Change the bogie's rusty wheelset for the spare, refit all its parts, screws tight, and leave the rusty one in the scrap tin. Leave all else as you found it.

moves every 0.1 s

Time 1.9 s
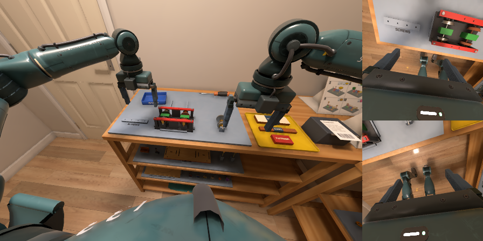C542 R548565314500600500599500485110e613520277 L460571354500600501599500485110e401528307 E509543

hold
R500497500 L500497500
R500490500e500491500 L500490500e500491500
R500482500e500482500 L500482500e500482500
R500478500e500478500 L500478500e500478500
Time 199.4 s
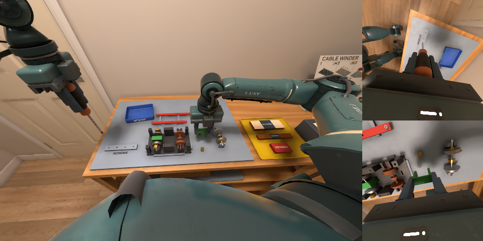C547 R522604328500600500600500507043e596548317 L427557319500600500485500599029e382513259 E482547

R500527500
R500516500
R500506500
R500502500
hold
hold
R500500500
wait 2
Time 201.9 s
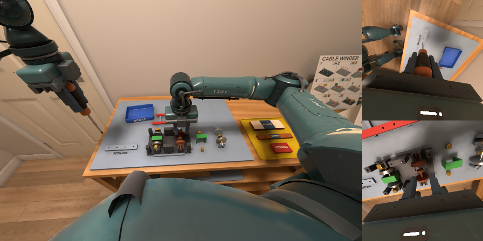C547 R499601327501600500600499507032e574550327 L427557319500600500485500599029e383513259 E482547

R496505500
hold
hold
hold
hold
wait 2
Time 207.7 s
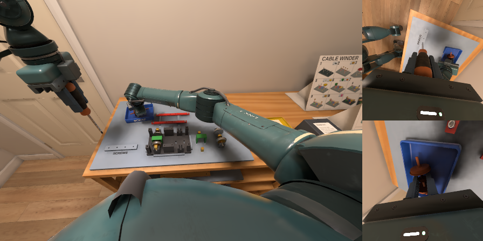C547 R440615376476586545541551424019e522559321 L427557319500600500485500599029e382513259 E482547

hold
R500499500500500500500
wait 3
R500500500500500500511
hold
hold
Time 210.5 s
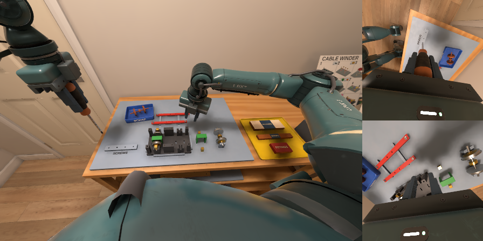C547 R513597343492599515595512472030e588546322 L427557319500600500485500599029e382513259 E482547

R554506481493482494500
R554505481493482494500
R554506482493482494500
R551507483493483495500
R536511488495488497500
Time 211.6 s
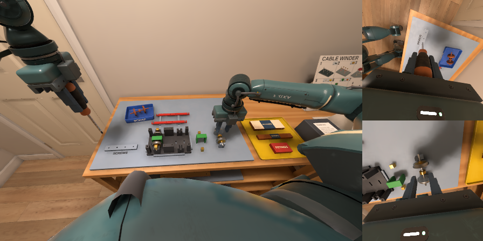C547 R544605333500600500600500507030e612544302 L427557319500600500485500599029e382513259 E482547

hold
hold
R500505500
R500512499
R500518499
R500521499
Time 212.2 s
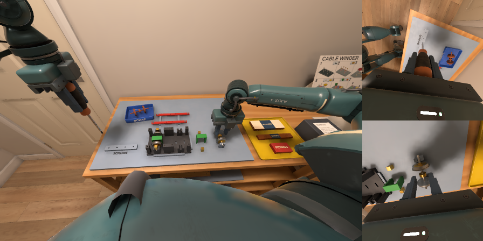C547 R544611332500600500600500507030e612545303 L427557319500600500485500599029e382513259 E482547

R500520499
R500515499500501500470
R500508499
hold
hold
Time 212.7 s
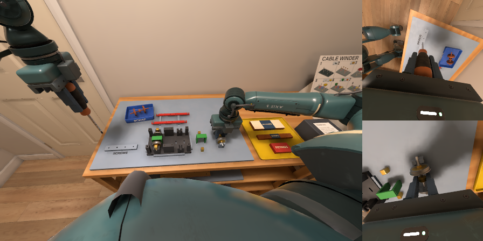C547 R544616332500600500600500506019e612547303 L427557319500600500485500599029e382513259 E482547

hold
hold
R500495500
R500488500
R500475501
R498465500
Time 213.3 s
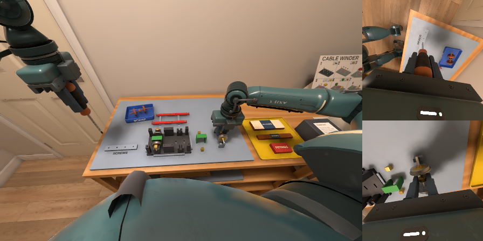C547 R544608332500600500600500506019e612546302 L427557319500600500485500599029e382513259 E482547

R486465498
R472473497
R459485496e471498530
R452495495500499500500e463502533
R449498494e458506532
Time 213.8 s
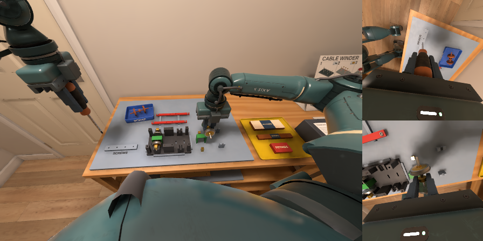C547 R525599330500600500600500507019e601545314 L427557319500600500485500599029e382513259 E482547

R448499494e456506529
R448499494
R451501494
R461511495
R474520497
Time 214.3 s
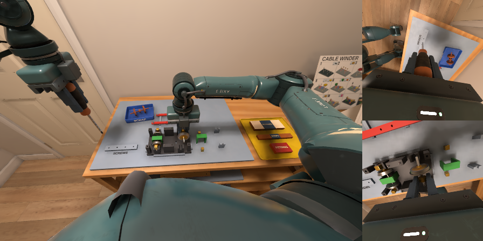C547 R500602327500600500600500507019e576548327 L427558319500600500485500599029e383513259 E482547

R487521499
R496517500
R501510500
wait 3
R500499500
hold
hold
R500500500
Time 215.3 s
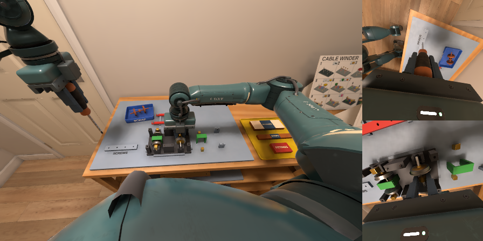C547 R498609327500600500600500507019e573552327 L427558319500600500485500599029e382513259 E482547

R500501500
R500503500
R500504500
R500505499
R500505499
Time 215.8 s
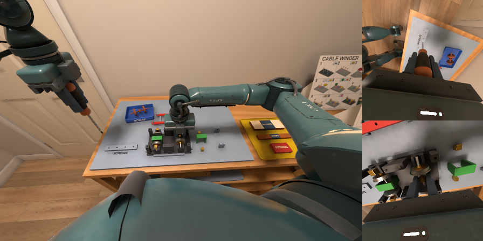C547 R498611327500600500600500507019e573553327 L427558319500600500485500599029e382513259 E482547

R500504500
R500504500
R500504500
R500504500
R500503500
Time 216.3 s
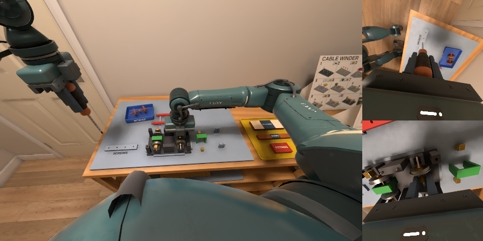C547 R498613327500600500600500507019e573555326 L427558319500600500485500599029e382513259 E482547

hold
hold
R500499500
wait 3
R500500500500500500511
hold
hold
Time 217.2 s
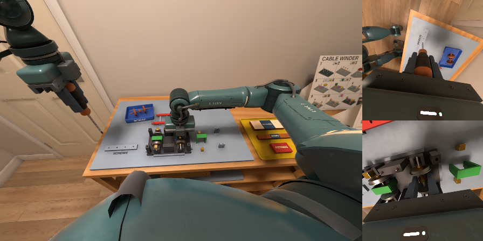C547 R498613327500600500600500507028e573555326 L427558319500600500485500599029e382513259 E482547

hold
R500498500
R500492500
R500483500
R501470500
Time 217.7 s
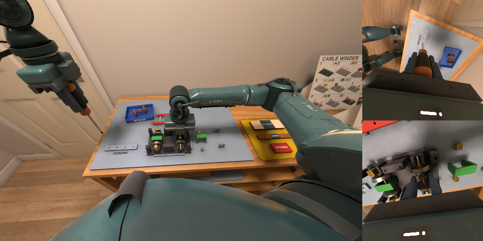C547 R498610327500600500600500507030e573553327 L427558319500600500485500599029e382513259 E482547

R510468500500500500525
R527481502
R541495503
R545502503
R540503502
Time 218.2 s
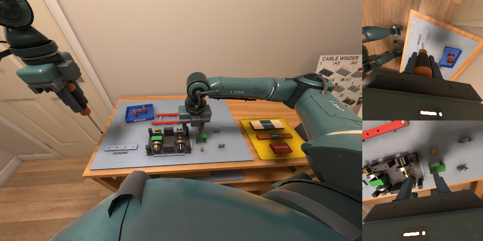C547 R514601328500600500600500507055e588548321 L427558319500600500485500599029e382513259 E482547

R528502502
R516501501
R507501500
hold
hold
hold
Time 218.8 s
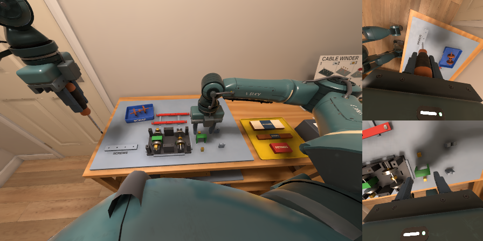C547 R522602328500600500600500507055e596547317 L427558319500600500485500599029e382513259 E482547

hold
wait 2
R500505500
R500510500
R500516500
R500519500501500500500
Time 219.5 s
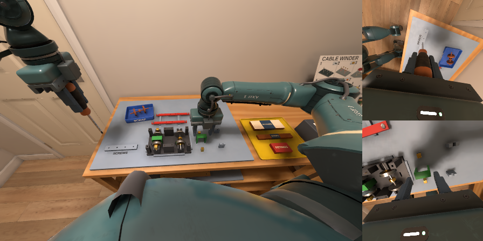C547 R522606328500600500600500507055e596549317 L427558319500600500485500599029e382513259 E482547

R500517500
R500512500500500500460
R500507500500500500460
R500502501500500500460
R500499500500500500460
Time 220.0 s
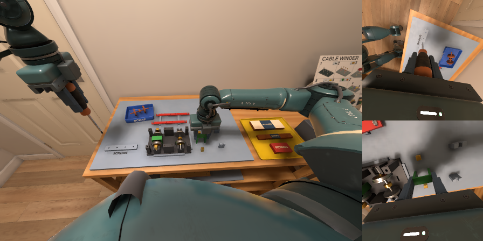C547 R522612328500600500600500507044e596551316 L427558319500600500485500599029e382513259 E482547

R500499500500500500490
R500500500500500500490
R500500500500500500490
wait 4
R500492500
R500482500
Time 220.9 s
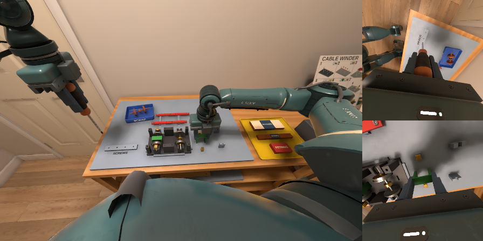C547 R522610328500600500600500507043e596551316 L427558319500600500485500599029e382513259 E482547

R499467500
R496459500
R479467499e479485515
R460483497e461492523
R450495496
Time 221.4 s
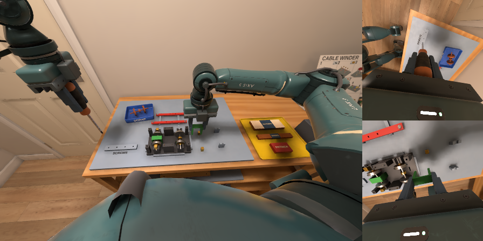C547 R513594328501600500600499507043e587544323 L427557319500600500485500599029e382513259 E482547

R451503496
R467518497
R485532499
R496532500
R500522500
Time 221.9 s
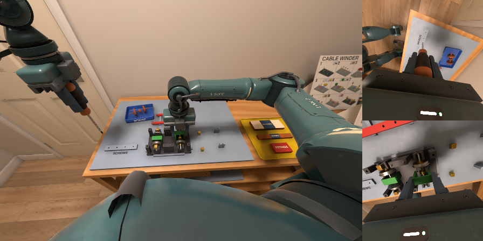C547 R498605326500600500600500507043e573550327 L427557319500600500485500599029e382513259 E482547

R501511500
hold
hold
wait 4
R500501500
R500502500
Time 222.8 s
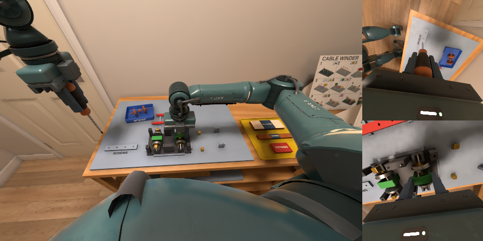C547 R498608326500600500600500507043e573552327 L427557319500600500485500599029e382513259 E482547

R500503500499500500500
R500504500
R500504500
R500504500
R500505500
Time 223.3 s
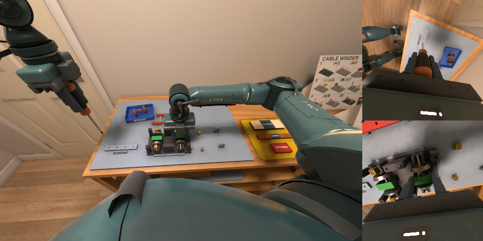C547 R498610327500600500600500507043e573553327 L427557319500600500485500599029e382513259 E482547

R500505500
R500503500
hold
hold
R500500500500500500510
